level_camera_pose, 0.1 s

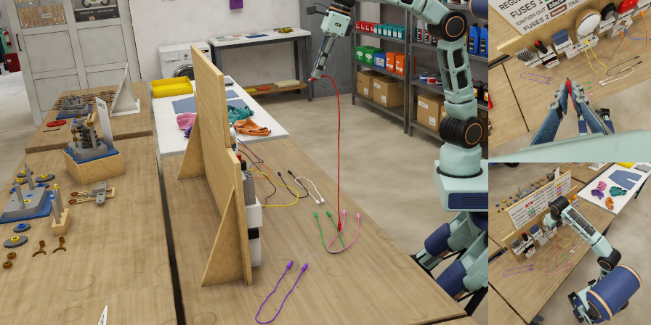R 196 307 1583, -39 92 0, -1 0 100, 10. Base. Camera 855, -3 34 94, 100 10 0
R549577646461592500499500600010 B500500500

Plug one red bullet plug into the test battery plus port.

R549577646461592500499500600000 B494512500
